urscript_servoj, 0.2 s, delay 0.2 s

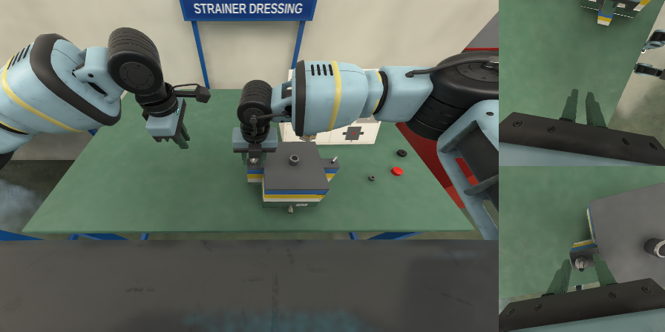R joints 115 15 -102 97 -90 78 82, 465 -14 159, 8 0 -100, 1 -100 0, 42. L joints 104 42 -74 114 83 -100 -19, 465 174 245, 15 -1 -99, -99 -1 -15, 16. Torso joints 461. Base. Head 0 54. Camera 151 0 568, 58 0 -81, 0 -100 0
servoj([2.0129, 0.2543, -1.7889, 1.6918, -1.5791, 1.3567, 1.4258]) # right
rq_move(158) # right
servoj([1.8147, 0.7245, -1.2928, 1.9864, 1.4454, -1.7371, -0.3367]) # left
rq_move(218) # left
set_torso([0.461])
set_base([0.000, 0.000, 0.0000])
set_head([-0.0014, 0.9505])

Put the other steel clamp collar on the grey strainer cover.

servoj([2.0702, 0.2653, -1.7382, 1.6946, -1.5159, 1.4156, 1.4082]) # right
rq_move(157) # right
set_head([-0.0029, 0.9500])
